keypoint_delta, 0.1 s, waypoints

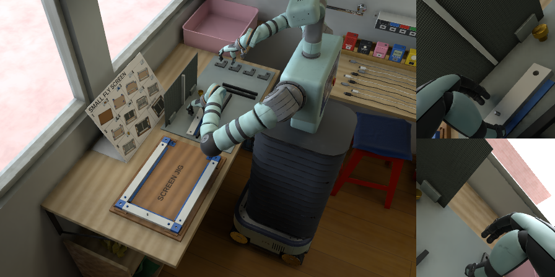R 94 1257 1633, -9 99 4, -90 -10 43, 47, tips 12 10 104, 18 69 105, 3 69 105. L -49 1335 1330, 1 100 0, 91 -1 -41, 46, tips 12 -10 104, 18 -69 105, 3 -69 105. Base. Camera 1384, 0 75 66, 100 0 0

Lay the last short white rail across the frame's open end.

R500500499504500499495499502t500500500i500500500m500500500 L500526501495501502502500497t500500500i500500500m500500500 B500499500
